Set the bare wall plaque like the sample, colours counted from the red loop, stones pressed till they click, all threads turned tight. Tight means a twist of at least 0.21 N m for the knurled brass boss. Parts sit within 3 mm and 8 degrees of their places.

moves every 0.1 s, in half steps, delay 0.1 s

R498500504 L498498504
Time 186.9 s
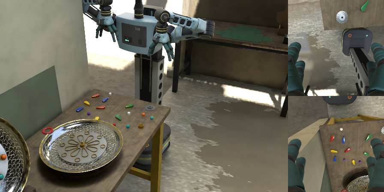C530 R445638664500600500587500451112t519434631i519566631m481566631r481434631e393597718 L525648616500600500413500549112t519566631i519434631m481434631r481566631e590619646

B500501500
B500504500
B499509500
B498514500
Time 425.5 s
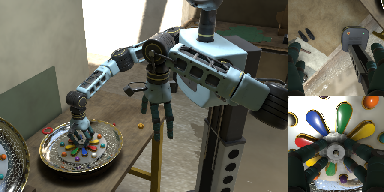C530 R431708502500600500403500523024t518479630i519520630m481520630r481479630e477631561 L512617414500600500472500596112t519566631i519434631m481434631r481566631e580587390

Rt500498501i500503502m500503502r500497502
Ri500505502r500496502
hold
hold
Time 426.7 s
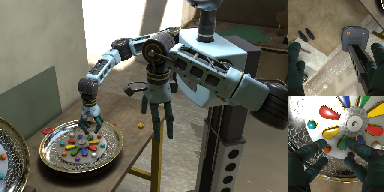C530 R444697514499600500400499505030t518477631i519523631m481523631r481477631e475625580 L512617414500600500472500596112t519566631i519434631m481434631r481566631e580587390

R636506615502442496500
R636516615502440496500
R636526615502438496500
R635532614502438496500
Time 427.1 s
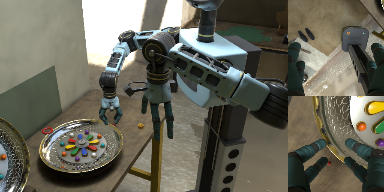C530 R465698531498600500403498474030t518477631i519523631m481523631r481477631e482623601 L512617414500600500472500596112t519566631i519434631m481434631r481566631e580587390

R634544611502440496500
R631554608502442496500
R621570600502446496500
R610578591501452498500
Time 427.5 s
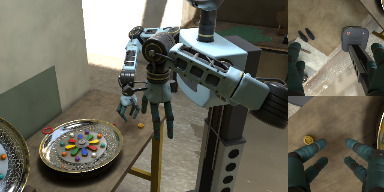C530 R485705549499600500417499445030t518477631i519523631m481523631r481477631e495622618 L512617414500600500472500596112t519566631i519434631m481434631r481566631e580587390

R584578569501464498500e542500530
R558568548501476498500
R534548527
R516530513
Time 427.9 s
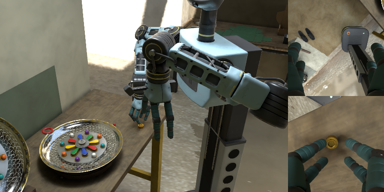C530 R498717559500600500429500430030t518477631i519523631m481523631r481477631e503622624 L512617414500600500472500596112t519566631i519434631m481434631r481566631e580587390

R507514505500498500500
R504506502
hold
hold
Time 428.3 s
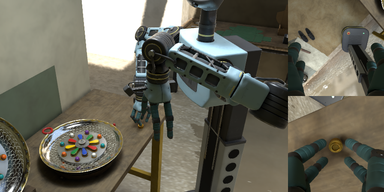C530 R499720560500600500430500429030t518477631i519523631m481523631r481477631e504623624 L512617414500600500472500596112t519566631i519434631m481434631r481566631e580587390

hold
hold
hold
R501500498
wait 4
R500516504t500505500i500495500m500495500r500505500
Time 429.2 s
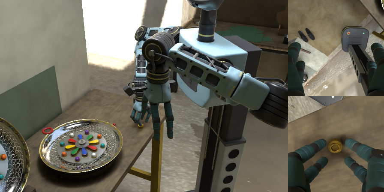C530 R499720560500600500430500429030t518477631i519523631m481523631r481477631e503623624 L512617414500600500472500596112t519566631i519434631m481434631r481566631e580587390

R499532508
R499540508t500501500i500498500m500498500r500502500
R500538504t500504499i500493498m500493498r500507498
R501526503t500501500i500499500m500499500r500501500
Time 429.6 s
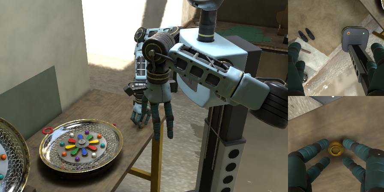C530 R498724561500600500430500429023t518480631i519519631m481519631r481481631e503624623 L512617414500600500472500596112t519566631i519434631m481434631r481566631e580587390

Rt500505499i500493498m500493498r500507498
Rt500500501i500502501m500502501r500498501
Ri500502501r500498501
R500500500m500503501r500497501
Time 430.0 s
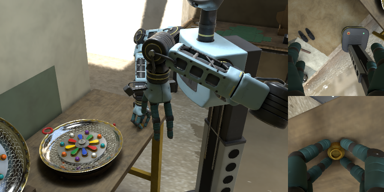C530 R498727561500600500430500429016t518483631i519516630m481516630r481484630e502626622 L512617414500600500472500596112t519566631i519434631m481434631r481566631e580587390

hold
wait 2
R502502501t500506500i500495500m500495500r500505500
R502504501
Rt500506500i500495500m500495500r500505500
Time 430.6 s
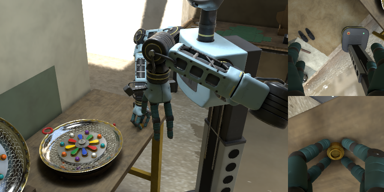C530 R498727561500600500430500429015t518485632i519516631m481516631r481484631e502626622 L512617414500600500472500596112t519566631i519434631m481434631r481566631e580587390

Rt500504500i500495500m500495500r500505500
Rt500505498i500494498m500495498r500505498
Rt500508497i500490496m500490496r500510496
Rt500509496i500487494m500487494r500513494
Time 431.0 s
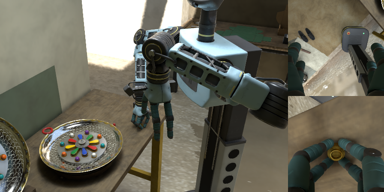C530 R498727561500600500430500429005t518490631i519511631m481512631r481489631e502626622 L512617414500600500472500596112t519566631i519434631m481434631r481566631e580587390

hold
Rt500507497i500489495m500488495r500511495
Rt500507497i500489495
Rm500489495r500511495
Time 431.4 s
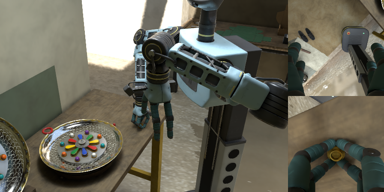C530 R498727561500600500430500429000t519493630i519508629m481508630r481492629e502626622 L512617414500600500472500596112t519566631i519434631m481434631r481566631e580587390

hold
Ri500490495r500510495
Rt499506497i500491496m500491496r500509496
Rt499505497
Ri500492496m500492496r500508496
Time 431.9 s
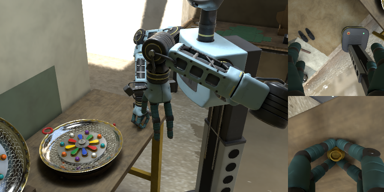C530 R498727561500600500430500429000t519493630i519508629m481508630r481492629e502626622 L512617414500600500472500596112t519566631i519434631m481434631r481566631e580587390

R501496503i500491496m500491496r500509496
R501486503t499507497i500489495m500489495r500511495
R500468500500496500500
R488436488500480500500
